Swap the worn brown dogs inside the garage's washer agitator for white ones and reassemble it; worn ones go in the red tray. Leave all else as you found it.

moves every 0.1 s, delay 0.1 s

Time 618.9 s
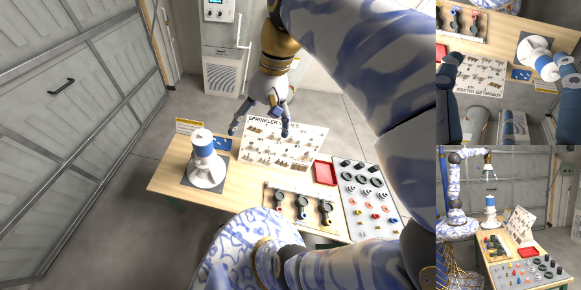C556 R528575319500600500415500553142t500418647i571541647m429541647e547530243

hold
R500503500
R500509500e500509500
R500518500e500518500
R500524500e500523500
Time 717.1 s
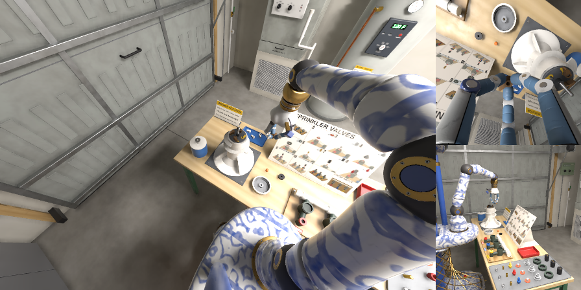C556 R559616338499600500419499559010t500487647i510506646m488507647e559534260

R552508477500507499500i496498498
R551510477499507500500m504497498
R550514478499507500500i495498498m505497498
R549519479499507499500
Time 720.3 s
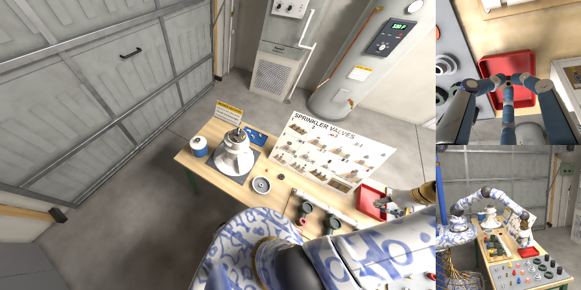C556 R683674285500600500469500595010t500487647i511507647m488507646e618571258

R500521503
R500522501m506496497
R500519500i495497498
R500514500
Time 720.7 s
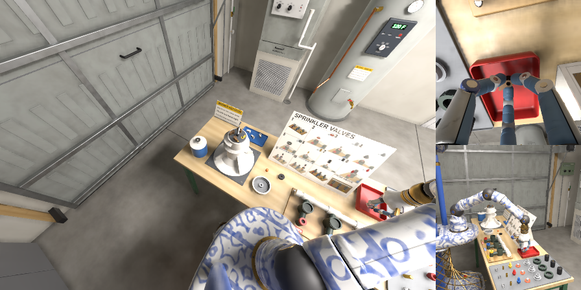C556 R683682286500600500470500595010t500487647i511507647m488507646e620575259

R500507500
hold
R500500500
Ri494497497
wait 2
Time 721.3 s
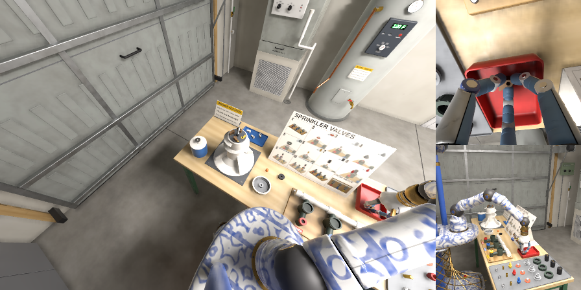C556 R683685286500600500470500595010t500487647i511506647m488507646e621577259

R499501500
R499502500
R500503500
R500504500
R500505500
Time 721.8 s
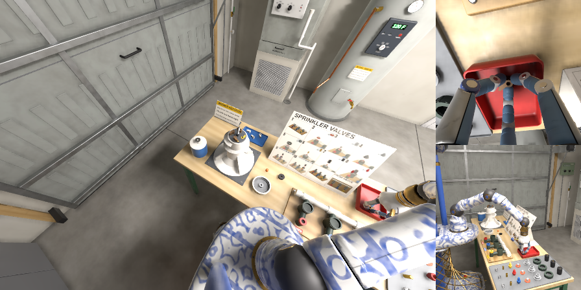C556 R683686286500600500470500595010t500487647i511506647m488507646e622578259

R500500500
hold
hold
hold
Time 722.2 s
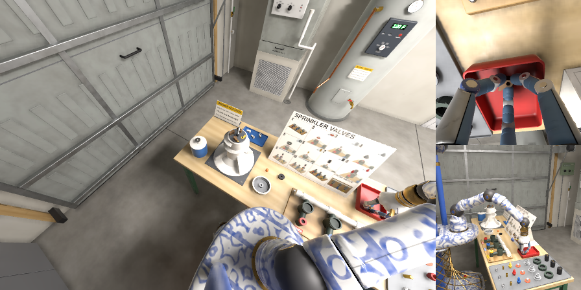C556 R683686286500600500470500595010t500487647i510506647m488507646e622578259

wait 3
Rt500502499i497499499m503498499
Rt500499500i501500500m500501500
Rm499501500
Rt500498500i502501500m498501500
Rt500498500i502501500m498501500
Rt500497500i502502500m498501500
Ri503502500
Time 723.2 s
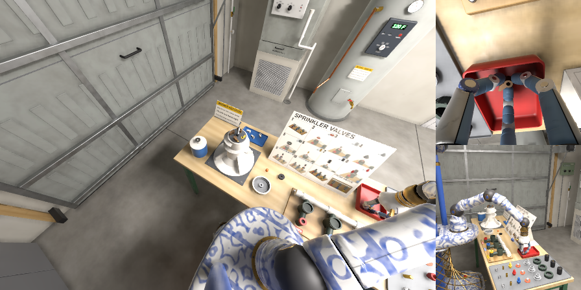C556 R683686286500600500470500595014t500485647i512507647m486508647e622578259

hold
R500492500
R500481500
R500473500
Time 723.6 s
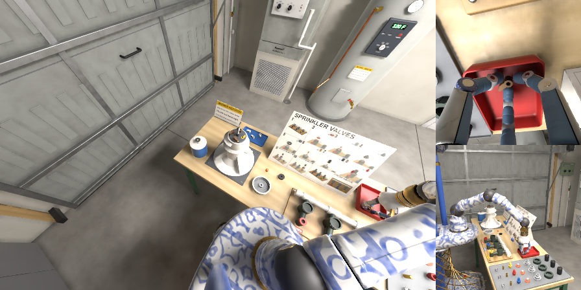C556 R683684286500600500470500595019t500483647i515509647m485509647e621576259

R499472500
R492475503
R481480507500499501500
R468482513500498500500
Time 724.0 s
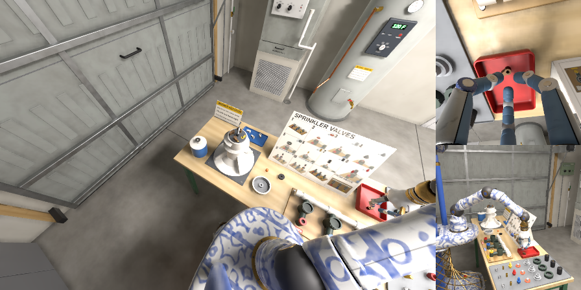C556 R681673287500600500469500595019t500483647i515509647m485509647e616568258

R458482517500498500500
R452480519500498500500
R452479519500498501500
R452479519499498501500
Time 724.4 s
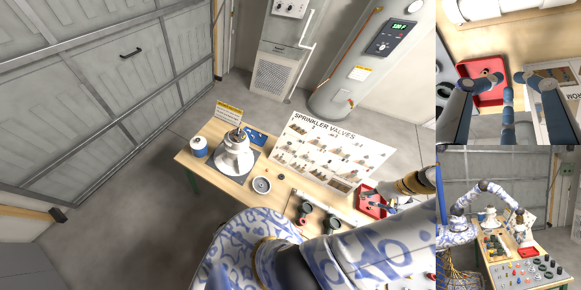C556 R664665293501600501467500594019t500483647i515509647m485509647e604555260

R452479520499498501500
R451478521500497501500
R452477521
R452476520500498501500
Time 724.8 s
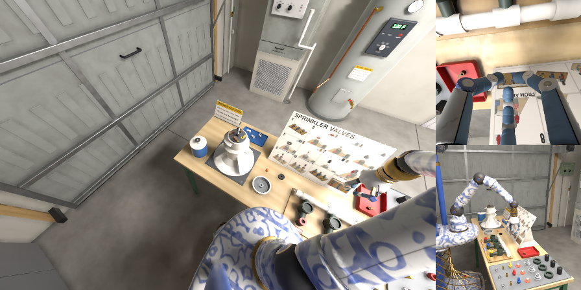C556 R643657301501600500464500593019t500483647i515509647m485509647e590545261

R453475520499498501500
R454474521500497501500
R454474522500497501500
R455473521
